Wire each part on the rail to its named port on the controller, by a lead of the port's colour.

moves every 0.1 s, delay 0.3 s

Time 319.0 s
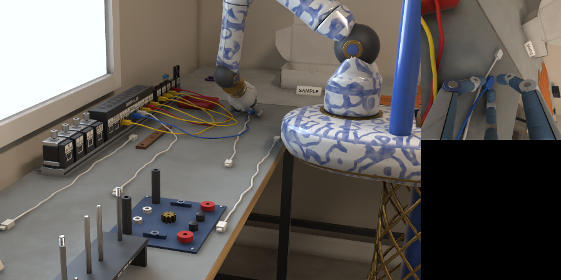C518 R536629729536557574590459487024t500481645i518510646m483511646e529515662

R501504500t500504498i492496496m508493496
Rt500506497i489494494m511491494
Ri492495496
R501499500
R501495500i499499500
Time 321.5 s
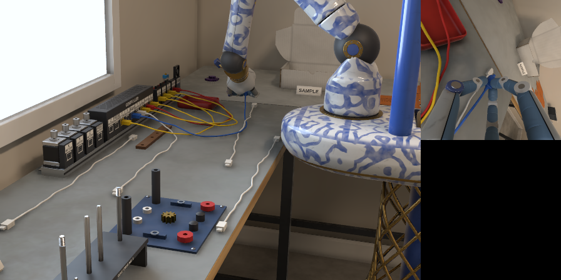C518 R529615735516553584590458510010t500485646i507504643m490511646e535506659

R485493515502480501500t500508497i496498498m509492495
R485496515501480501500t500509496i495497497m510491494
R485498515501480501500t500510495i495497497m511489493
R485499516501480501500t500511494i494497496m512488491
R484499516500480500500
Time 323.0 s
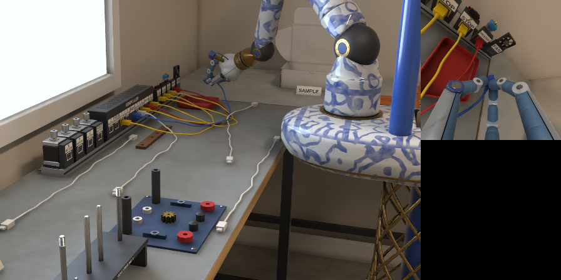C518 R502612760436551558542460581006t500486645i504502641m491511646e555508685

R483511514498482498500
R486513508498483498500
R491510505499487498500t500509495i499501500m509487492
R495507503500491498500t500508496i500502501m507488493
R497503500i501503502m506488494
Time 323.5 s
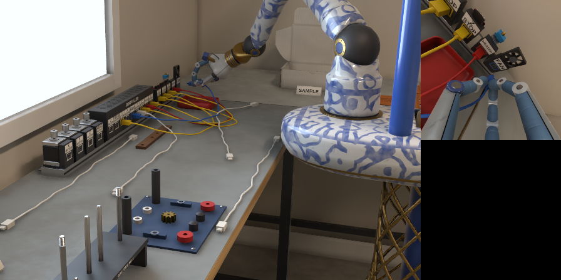C518 R489618770423556529507462592006t500486645i504502641m491511646e562523701

Ri501502501
hold
Ri500500499
Rt500505498i502500500m503491497
hold
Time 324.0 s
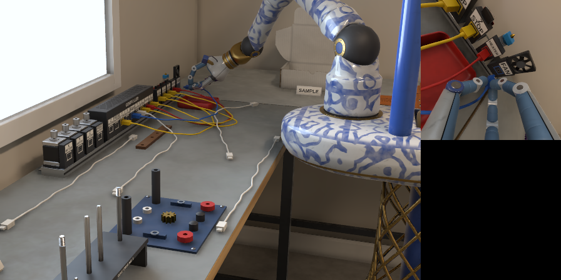C518 R488620770422558523499462593007t500485646i505504643m490510645e561527702

hold
Rm504492497
R497500502499501501500
R492500504498503503500
R490500504498504503500
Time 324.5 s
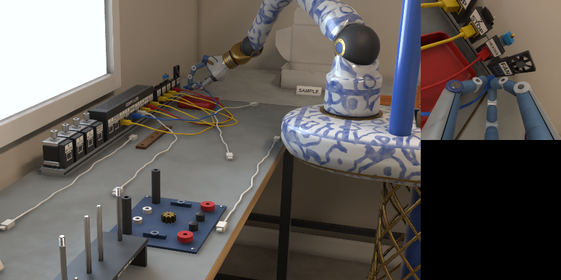C518 R488620770422558523499462593009t500484646i506504643m489509646e561527702

R491500503
R493499501
R495499500
R497499500
R498501502
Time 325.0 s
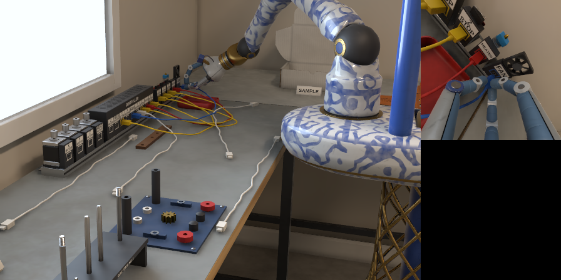C518 R484620772421556525504464593009t500484646i506504643m489509646e560529703

hold
R497500501
R497500500498500501500t500507497i499499500m506492496
R496501501494500502500t500508496i497498499m508492495
Rt499510496i496497498m510491494
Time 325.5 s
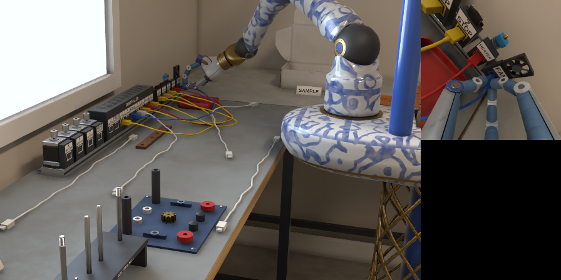C518 R483620772421556525504464593009t500484646i506504643m489509646e559530703

R497500500502500500500t499511495i495497497m511490493
R497499499505500499500t499512495i495497497m512489492
R497500499504500499500t499512494i495497496m513488491
R497500500
hold
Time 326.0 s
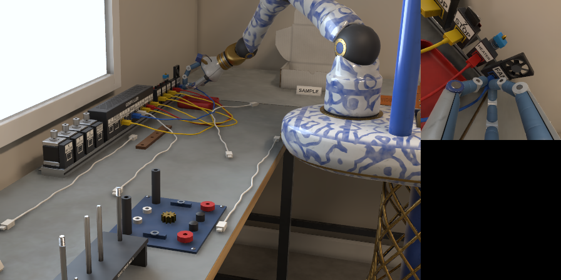C518 R482620772420555524505466594006t500485646i504502642m490510645e559531703

hold
R498500500500500501500i496498498
R498501500500500507500t499513494i495497497m515487490
R499502499500500514500t499513493i494497496m515486489
R500502499500500519500t499513493
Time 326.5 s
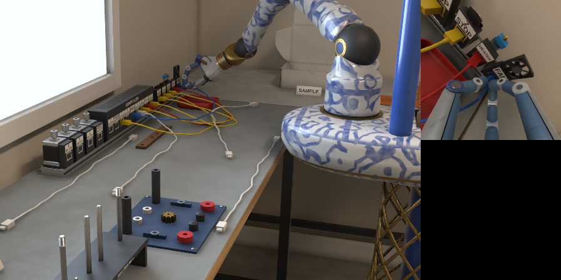C518 R482620772420555525504464593006t500486645i503502641m490510645e559530703

R500502500499500519500t499513493m515486489
R500503501495500513500
R499503502492500507500
R498499501496500503500
R497496500502500500500
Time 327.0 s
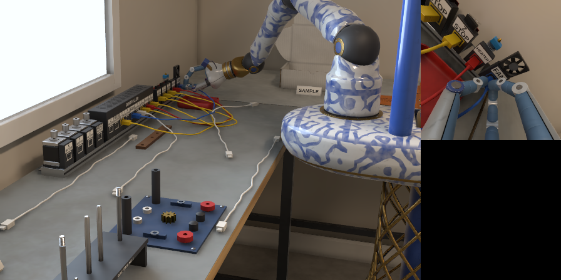C518 R482620772409535525513468594005t500486645i503501640m491510645e565537708

R496499499510500498500t499513493i495498497
R496502498514500496500
R496501499
R496497500501500500500t500513494i494496496m515486490
R496499501493499503500
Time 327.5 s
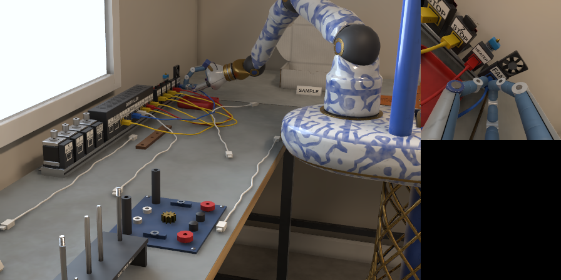C518 R482620772409533526514465593005t500486645i502501640m491510645e566539709

R497503502490499503500
R497502501495500502500
R496498500501500500500
R496497500503500499500
hold
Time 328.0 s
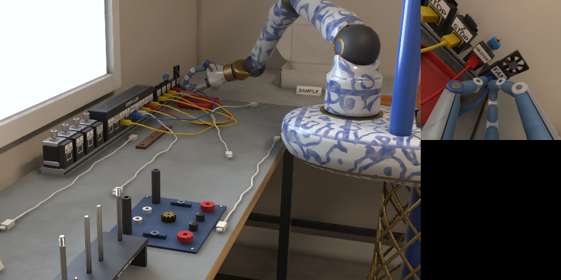C518 R482621772409533524513469594005t500486646i503501640m491510645e566539709

R497499500
hold
hold
hold
R496503500499500501500
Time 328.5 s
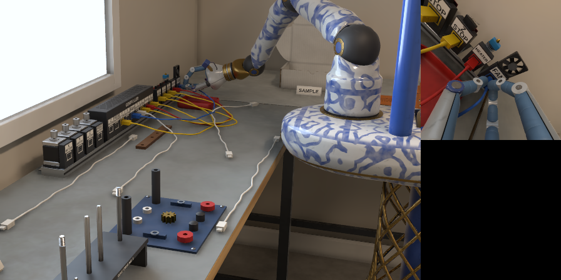C518 R482620772409533525513466593004t500486646i502501640m491510645e565538709

R495505500
R495501501
R494496501
R494499501
R495504500
R496501500
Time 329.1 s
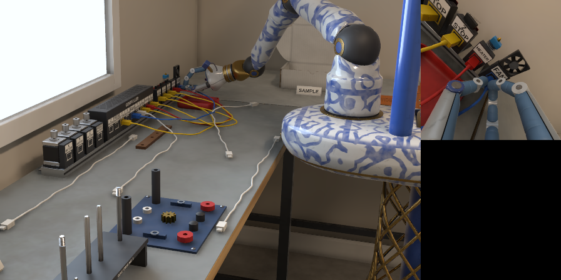C518 R482621772409532525514467593005t500486646i502501640m491510645e565539709

R496497500
hold
hold
R497500500
hold
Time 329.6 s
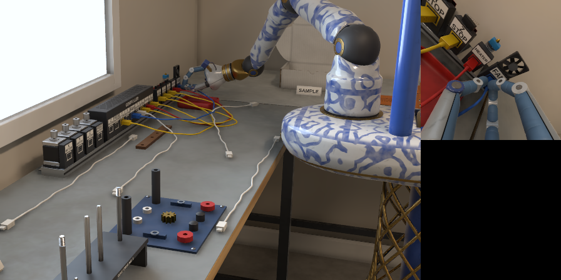C518 R481620772409533525514467593004t500486646i502501640m491510645e565539709

hold
R495503501
R493505501
R493502501
R493500501
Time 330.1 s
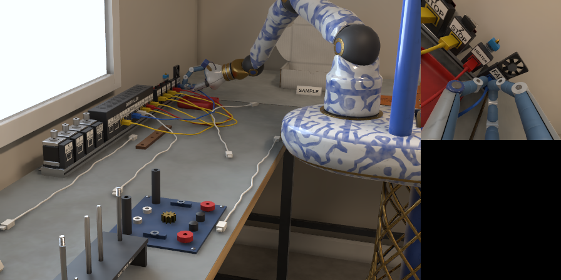C518 R481620772409533525514467593004t500486646i502501640m491510645e565539709

R493502501
R494504501
R494503501
R494501501499500499500
R495500500498500494500
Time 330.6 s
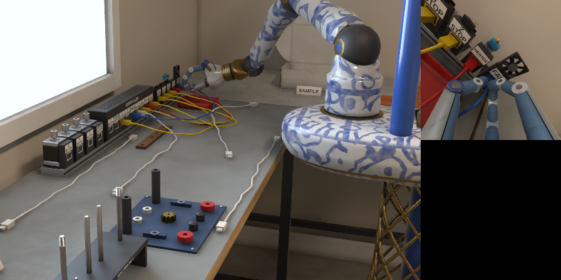C518 R481620773409532525514467593004t500486646i503501640m491510645e565540709

R497499499497499489500
R499499499496500485500
R499499499496500484500
R500499499497500489500
hold
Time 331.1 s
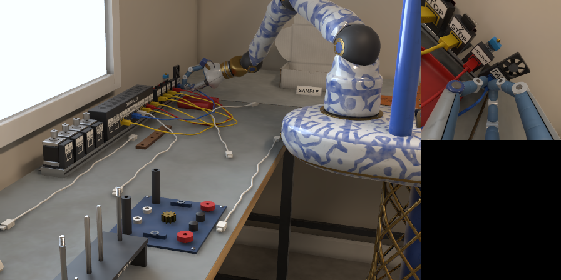C518 R481620772411540524511469594005t500486646i503501640m491511645e563536707

hold
Ri492497495m514485489
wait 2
Rt500507497i496498498m507492496
R500499500t500499500i500499500m501500500
Ri501500500m499500500
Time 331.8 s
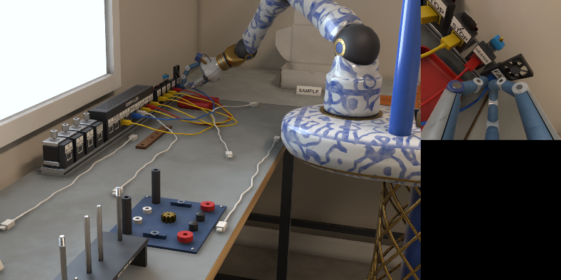C518 R481620772418553522507471596005t500486646i503502641m491511645e559532704

Rt500499500i502501500m499500500
R501500499t500498499i503502500m498500499
R503499499t500497499i503502500m498501499
R504498499t500496500i503502501m496501500
R506497498t500498500
R509494497t500499501i506504503m496500501e508491500
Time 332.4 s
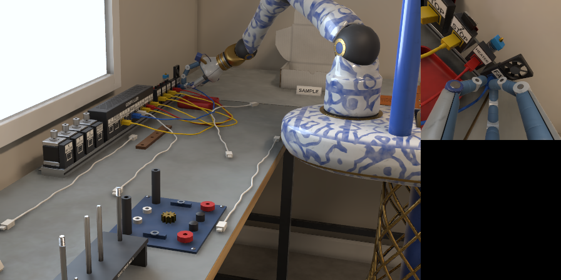C518 R482620772418554522507471596011t500483646i506503641m489513645e559531704

R514490497t500499501i508505504m496498501
R521487495i508505504
R526488492i506504503m497498500
R532492491i504503502m498499500
R535496490
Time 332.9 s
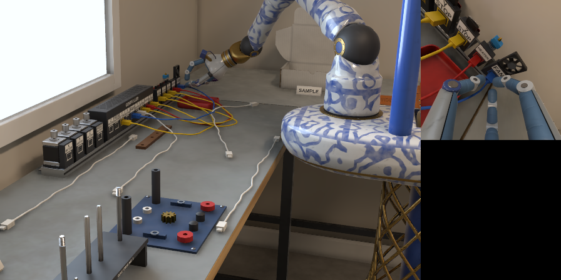C518 R486616771418554522507471596020t500480647i512507644m484512646e562528704

R529499492
R520500494
R509501497i501500500
hold
hold
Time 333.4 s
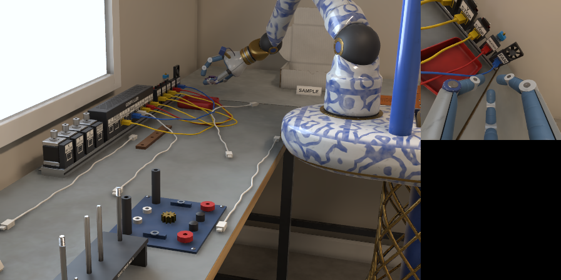C518 R502613766418553522507471596025t500479647i517510646m482511646e570519702

R500500500
B500504500
B501512500
B502522500
B503531500
B504539500
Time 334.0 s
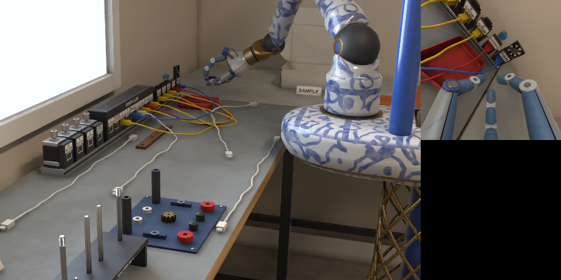C518 R503614765418554522507472596026t500479647i518510646m482511646e571518701

B505545499
B505551499
B506556499
B506561500
B507564500
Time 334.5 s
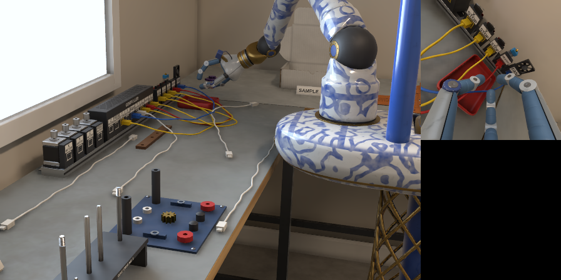C518 R497614750418554522507472596026t500479647i518510646m482511646e565518685

B506565500
B507565499
B506563499
B506561500
B506558500
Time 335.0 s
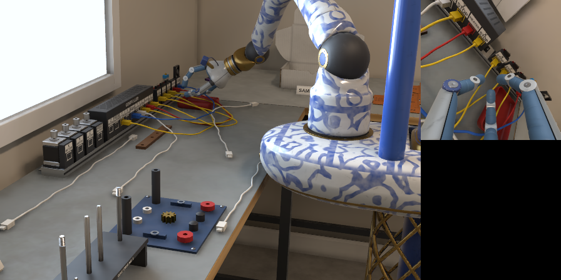C518 R485614720418554522507472596026t500479647i518510646m482511646e553518656

B506553500
B505546499
B503539500
B503532500
B502524500
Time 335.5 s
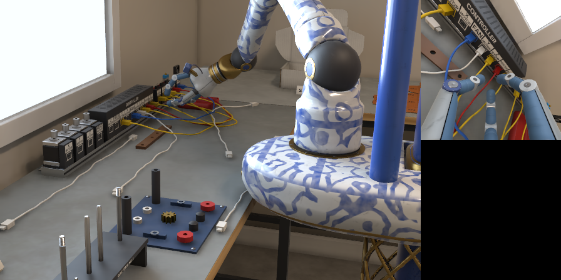C518 R473614691419554522507471596026t500479647i518510646m482511646e542518627

B502514500
hold
hold
hold
hold
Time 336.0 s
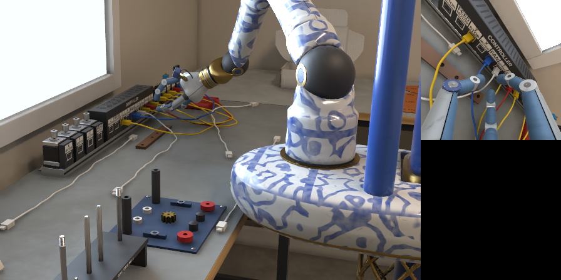C518 R468614677419554522507471596026t500479647i518510646m482511646e536518613

R500500498
R499500493500498500500
R498499484501495501500
R496498469501491502500
R495497457501487502500
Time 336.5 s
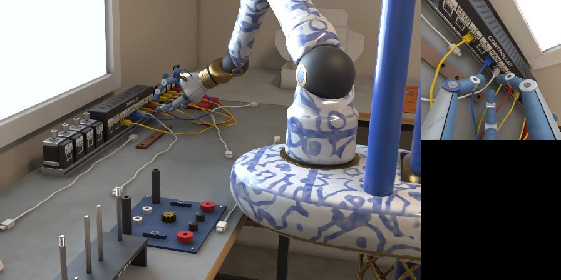C518 R468614677419554522507472596026t500479647i518510646m482511646e536518613

R493497449502484502500
R492497445502483503500
R492498444501483503500
R492497444501483503500
R491498443501482502500
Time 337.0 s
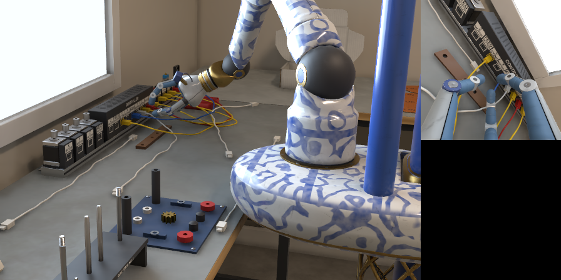C518 R465613660414551509491469595026t500479647i518510646m482511646e536514610

R490498444501482502500
R488499445501482502500
R486499445501482501500
R484500446501483500500e488497492
R483500446501483500500e487498492
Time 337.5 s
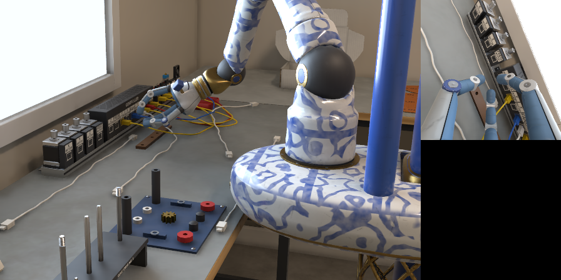C518 R460611628414547482463465586026t500479647i518510646m482511646e533510606

R484500446501483500500e485498491
R483499446501483500500e483499490
R483500445501482500500
R483500447502483501500
R483500448502484501500
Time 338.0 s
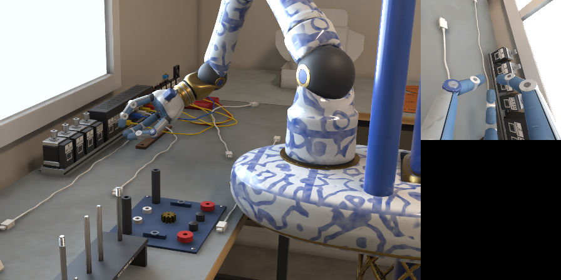C518 R452611602421547460442463572026t500479647i518510646m482511646e527508602

R481501447502484500500
R475503450502484500500
R470505453502485499500
R466506455502486499500
R465507457503487499500
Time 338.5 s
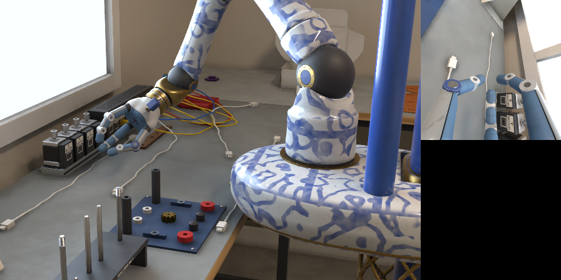C518 R443611573436548440423460550026t500479647i518510646m482511646e517509596

R463507457503487500500
R462507457503488500500e470519479
R463508458504488500500
R465508459504488500500
R470511463503488500500
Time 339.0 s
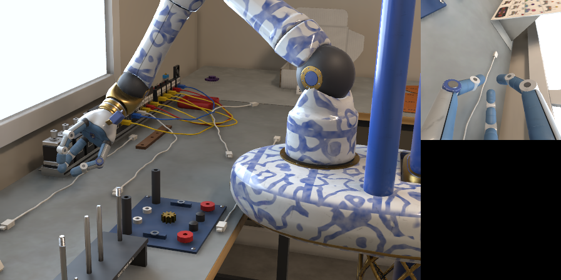C518 R425615550454552428412460527026t500479647i518510646m482511646e500516586

R476513470503489500500
R485512481502492501500
R493510490501495501500
hold
hold
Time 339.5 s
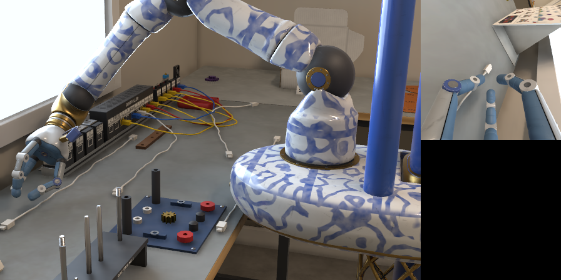C518 R408621529473557422409460502026t500479647i518510646m482511646e483530572

R500500500501500500500
R500500500
R500500500500500500500
hold
hold
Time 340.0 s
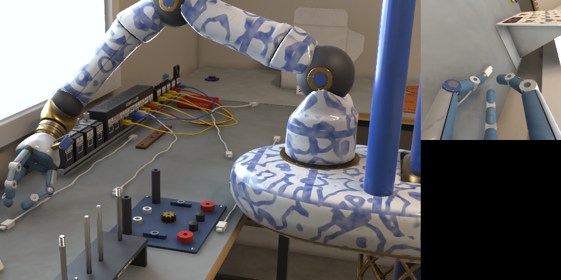C518 R407623528475557422409459499026t500479647i518510646m482511646e482532571

hold
R500501495
R500502489
R499505483
R499507482
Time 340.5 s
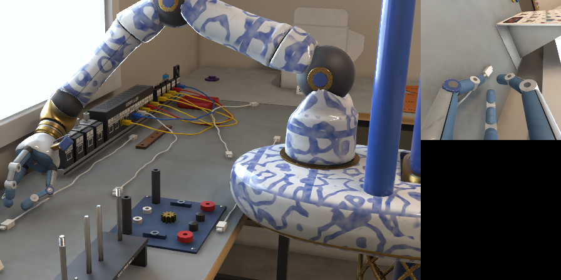C518 R407624527475557422409459499026t500479647i518510646m482511646e482532571

R499510486
R500511492e498508502
R500509497e499507504
R500506499e499505501
R500504499t500499500
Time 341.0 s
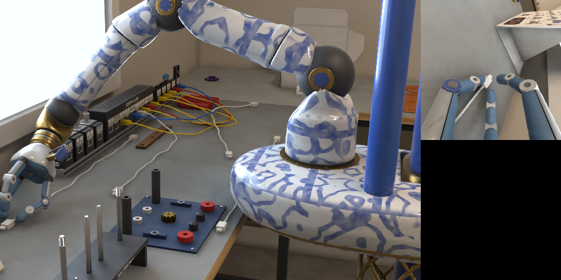C518 R406627520475557422409459499026t500479647i518510646m482511646e481534568

hold
Rt500497501
Rm499499501
Rt500500501i498499500m501498501
R499503500t500503501i496498500m503497500
R499504500t500500501i498499499m501498499
R499504500t500503499i493496497m506495497
R499504500t500505497i490495495m509493495
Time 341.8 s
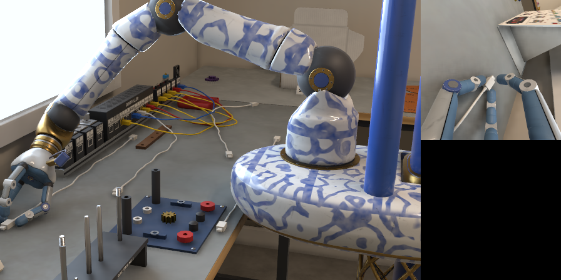C518 R406629519475557422409459499024t500481646i518510646m483511647e480536568

Rt500506497i490495495m510492495
Rt500505498
R499499501t500504499i497498499
R499495501m507491496
R499487500i500500501m506491496
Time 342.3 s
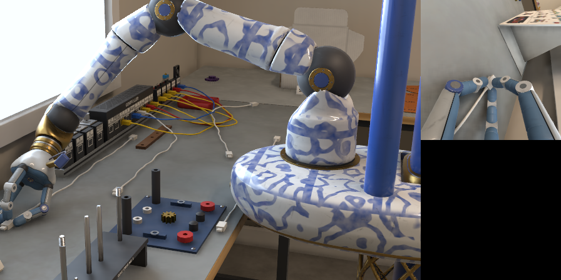C518 R406630519475557422409459499010t500486644i508505642m487510645e480537568

R500480500t500503499i504502502m501493499
R501477500t500502499i506503503m498495500
R500480500
R500487500t500502499
Rm502497498
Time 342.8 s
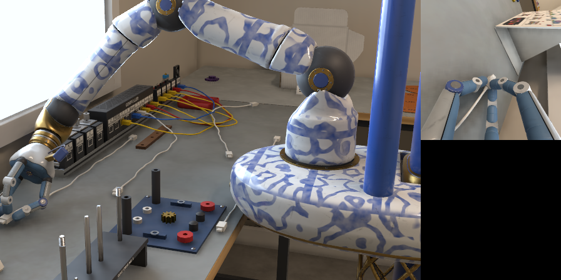C518 R406625519475557422409459499009t500484646i506503642m489510645e481533568

hold
R500500500t500503499m504497498
hold
hold
hold
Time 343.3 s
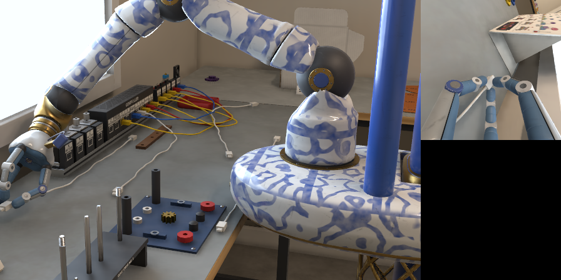C518 R406620519475557422409459499014t500484646i511506644m485508646e482529567

R501499500
R505495500500499500500
R511489501500498500500
R520480501500496500500
R529472501500494500500
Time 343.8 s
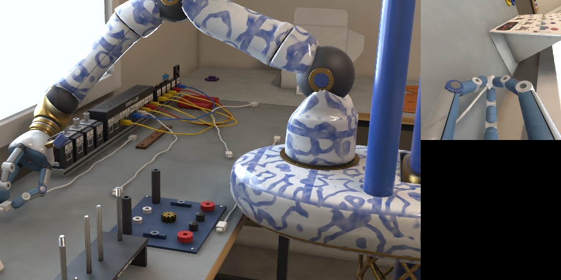C518 R406619519475557422409459499014t500484646i511506644m486509646e483529567

R536465500500492500500t500504499i499500500m503496499e522466504
R540463499500491500500t500505498i498499499m504495498
R540463496500491500500i497498499m505494497
R540463491500491499500t500506497i496498498m507493496
R537466486500492499500i496498498m508493495
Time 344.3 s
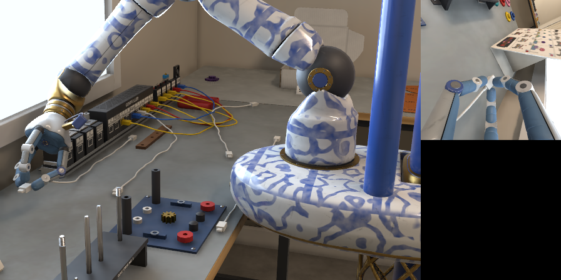C518 R418608519481557421409459492014t500484646i511506644m486509646e490517568

R534469481499494499500t500507497i496498498m509492495
R526477475499496500500
R516485469500497500500m507492495
R503496464500499499500t500506498i501500501m505492497
R494504460t500502499i505503503m501494499
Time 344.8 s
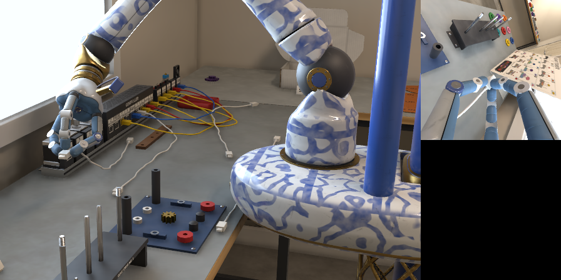C518 R437590514491558419411459481009t500485645i506504642m487509646e504500564

R489513461499502500500t500501499i506504503m499495499e485510492
R489520465500503500500i505503502e482514494
R491528474t500503499
R492536480500502500500t500506498i498499499m506496497
R493542486500502501500t500507497i496497497m508495496
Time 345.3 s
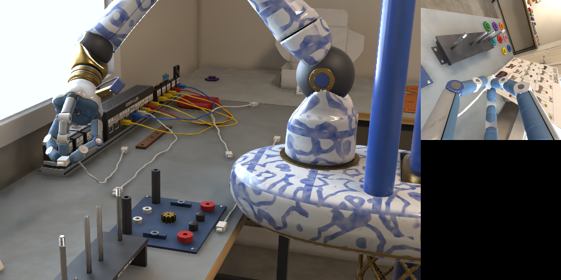C518 R438589495492557419411459480012t500484646i508505644m486509646e503498557

R495544488500502501500t500508497i494497497m509494496
R496544490501502500500i496497497m509492495
R496542490501502500500t500507497i497498499
R497537492e482529503
R497530494t500506497i500500501m506491496
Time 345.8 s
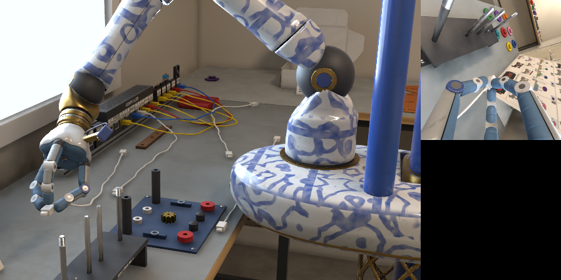C518 R434608485489557419410459483010t500485646i507504642m487509646e491511556

R498522497t500505498i502501502m504492497
R499516497t500503499i505503503m501494499
R500510499t500502499i506503503m501495499
R500506499500501500500t500502499
Rt500501499i503502501m502497499
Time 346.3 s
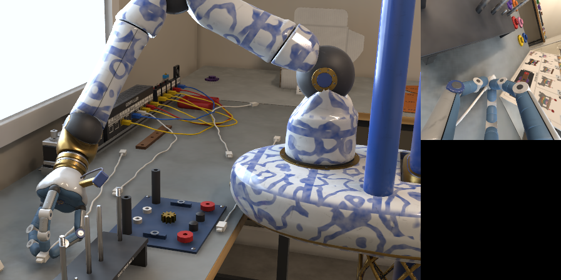C518 R432626481488558419410459484008t500486646i505503642m487510646e482524556

Ri502502501m501497499
hold
Rt500503499i500500499m503496498
Rt500502499i499499499m502497498
Rt500501500i500499500m501499500
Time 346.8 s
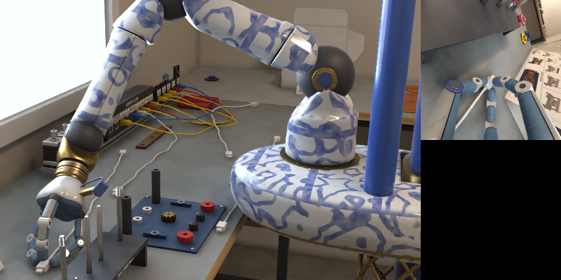C518 R432629480487558419410459485015t500484646i511507645m486509647e481527556

Rt500499500i501500501m499500500
Rt500498500i502501501m499501500
Rt500497500i502502500m498501500
Rt500496500i503502500m497501500
Rm497501500
Rt500496501i502501500m497501500
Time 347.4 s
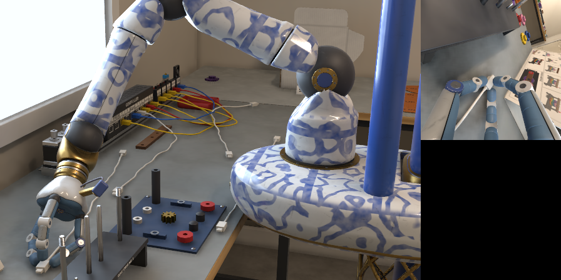C518 R432629480487558419410459485016t500484646i511506645m485510647e481527556

Rt500496501m497501500
hold
R500500501t500496501m497500501
R501498503t500496502m497500501
R501494507t500496502
R502486513
